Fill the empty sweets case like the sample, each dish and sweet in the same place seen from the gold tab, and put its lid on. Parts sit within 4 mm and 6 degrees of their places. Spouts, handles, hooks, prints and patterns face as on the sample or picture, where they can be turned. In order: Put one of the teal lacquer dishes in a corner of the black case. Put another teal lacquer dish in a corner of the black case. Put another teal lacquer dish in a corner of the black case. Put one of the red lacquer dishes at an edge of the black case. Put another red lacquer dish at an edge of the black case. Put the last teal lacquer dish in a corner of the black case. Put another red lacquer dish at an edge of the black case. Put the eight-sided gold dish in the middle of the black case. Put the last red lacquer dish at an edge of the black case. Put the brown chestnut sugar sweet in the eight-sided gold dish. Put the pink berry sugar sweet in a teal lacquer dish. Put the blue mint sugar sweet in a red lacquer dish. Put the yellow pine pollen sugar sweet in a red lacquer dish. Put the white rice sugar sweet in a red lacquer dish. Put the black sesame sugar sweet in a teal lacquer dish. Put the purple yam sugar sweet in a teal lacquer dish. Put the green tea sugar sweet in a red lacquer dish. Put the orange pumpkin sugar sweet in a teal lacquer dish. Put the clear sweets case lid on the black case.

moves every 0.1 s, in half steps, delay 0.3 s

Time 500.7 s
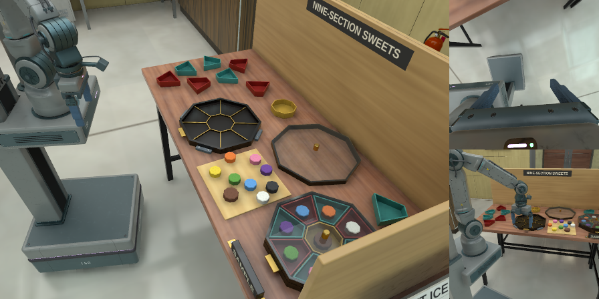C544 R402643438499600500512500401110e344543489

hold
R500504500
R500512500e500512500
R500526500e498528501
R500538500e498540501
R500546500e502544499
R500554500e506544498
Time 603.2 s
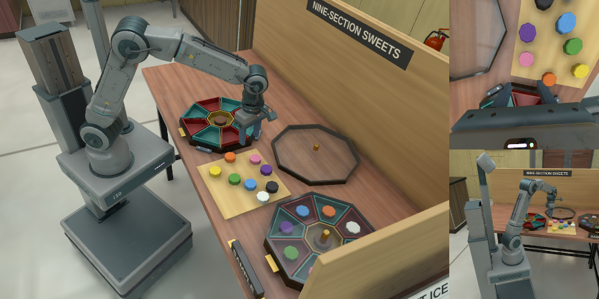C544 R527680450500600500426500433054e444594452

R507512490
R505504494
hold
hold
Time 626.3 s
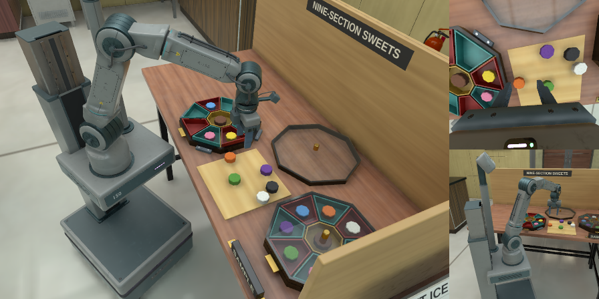C544 R521671439500600501533501405053e435590449

R531512407500504500500
R529526416499506498500
R525540429499506498500
R518550444500506500500
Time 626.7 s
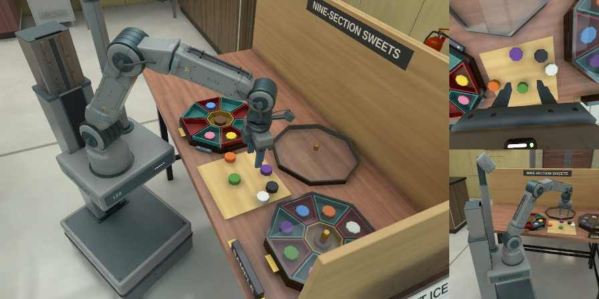C544 R528672418500600501529501404053e443596441

R512552463
R508546477
R503528488
R502510493
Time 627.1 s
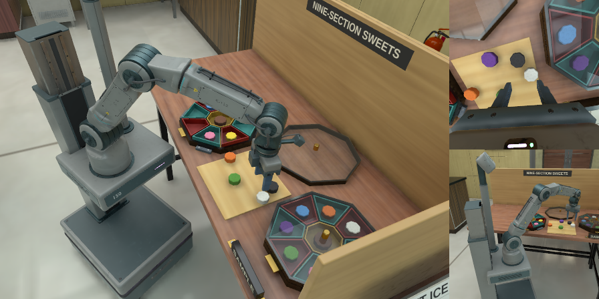C544 R532681404499600501525501403053e451603433

R500500497
hold
R500500500
hold
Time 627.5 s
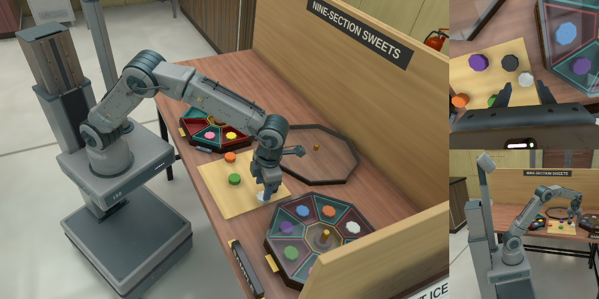C544 R533686401500600501525501403053e454605430

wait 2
R502518499497504500500
R504536499497506500500
R504540499
R502530499500502500500
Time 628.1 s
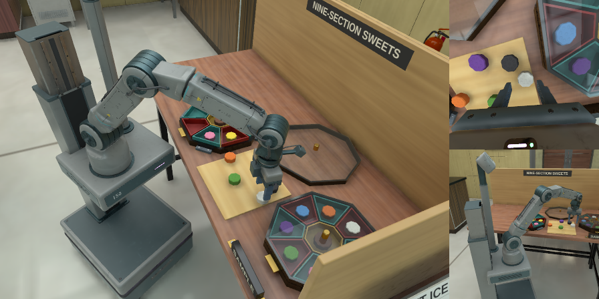C544 R533686401500600501525501403053e454605430

R499518498
R500510500
R502504499
hold
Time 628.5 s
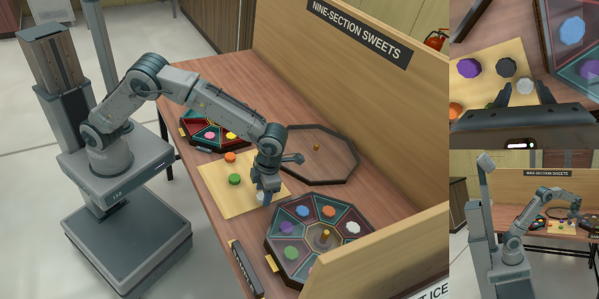C544 R534693401500600500522500402053e456607430

R500500500
R500500500500500500485
hold
hold
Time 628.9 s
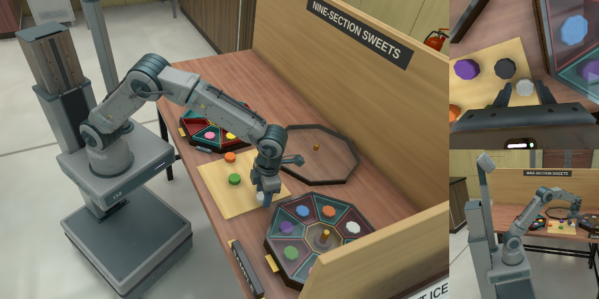C544 R534694401500600500522500402053e456607430

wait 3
R500476500
R498454501
R497446512500508500500
R496454525500516500500
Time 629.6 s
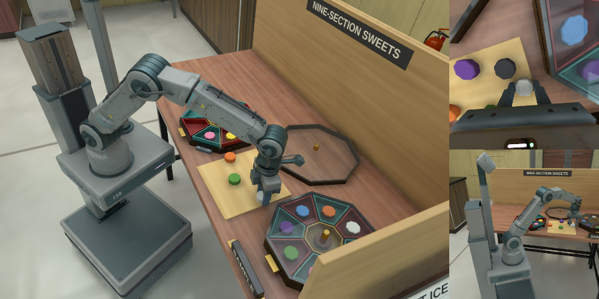C544 R534694401500600500522500402039e456607430

R495464544500524500500
R493472560500532500500
R492482583500536500500
R490488597500538500500
